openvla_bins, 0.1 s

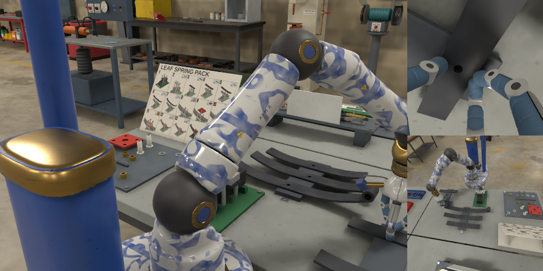R 461 219 903, 5 91 41, 61 -35 71, 20, tips 0 -43 144, 5 3 146, -4 3 146. Base. Camera 1441, -2 -93 -38

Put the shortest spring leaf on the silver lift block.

128 124 126 128 128 128 79 128 128 129 128 128 128 128 128 128 128 128 128
